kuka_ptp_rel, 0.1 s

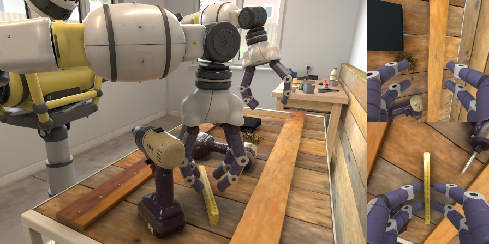R joints 107 30 -102 70 105 -92 16, 850 -307 960, 0 0 -100, 92 40 0, 33, tips 29 -29 234, 29 29 234, -29 29 234, -29 -29 234. L joints 120 13 -121 54 -61 74 26, 977 197 1075, 29 -4 -96, 95 -13 29, 99, tips 29 62 234, 29 -62 234, -29 -62 235, -29 62 235. Torso joints 529. Camera 977 -872 1289, -32 90 -30, 94 33 1

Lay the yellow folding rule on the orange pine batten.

R: PTP_REL {A1 -0.34, A2 0.10, A3 -0.02, A4 -0.07, A5 -0.21, A6 0.23, A7 -0.17}
R: GRIP(33.3)
L: PTP_REL {A1 -0.06, A2 -0.06, A3 0.00, A4 -0.13, A5 0.01, A6 0.03, A7 -0.05}
L: GRIP(99.1)
